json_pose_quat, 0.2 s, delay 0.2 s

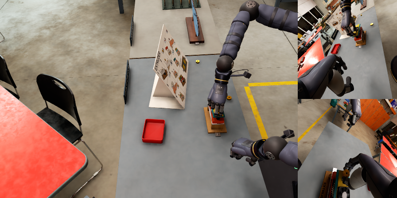R 462 63 967, 0 0 -100, 10 99 0, 18, tips 15 29 124, 23 62 125, 6 63 125, -10 41 57, -22 41 52. L 358 323 1002, 0 0 -100, -76 65 0, 13, tips 18 -27 106, 17 -67 107, 6 -44 74, -10 -40 66, -22 -39 60. Base. Camera 488 973 1923, 23 -68 -70, -96 -25 -7
{"right": {"position": [0.462, 0.063, 0.967], "rotation": [0.000, 0.052, 0.999, 0.000], "gripper": 0.018, "thumb": [0.015, 0.029, 0.124], "index": [0.023, 0.062, 0.125], "middle": [0.006, 0.063, 0.125], "ring": [-0.010, 0.041, 0.057], "little": [-0.022, 0.041, 0.052]}, "left": {"position": [0.358, 0.323, 1.002], "rotation": [0.001, 0.418, -0.908, 0.000], "gripper": 0.013, "thumb": [0.018, -0.027, 0.106], "index": [0.017, -0.067, 0.107], "middle": [0.006, -0.044, 0.074], "ring": [-0.010, -0.040, 0.066], "little": [-0.022, -0.039, 0.060]}, "base": [0.000, 0.000, 0.000]}

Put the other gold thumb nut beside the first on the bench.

{"right": {"position": [0.463, 0.062, 0.967], "rotation": [0.000, -0.252, 0.968, 0.000], "gripper": 0.004, "thumb": [0.015, 0.046, 0.119], "index": [0.022, 0.054, 0.123], "middle": [0.005, 0.055, 0.121], "ring": [-0.011, 0.043, 0.056], "little": [-0.022, 0.042, 0.051]}, "left": {"position": [0.358, 0.324, 1.002], "index": [0.018, -0.067, 0.108], "ring": [-0.010, -0.041, 0.066], "little": [-0.021, -0.039, 0.060]}}
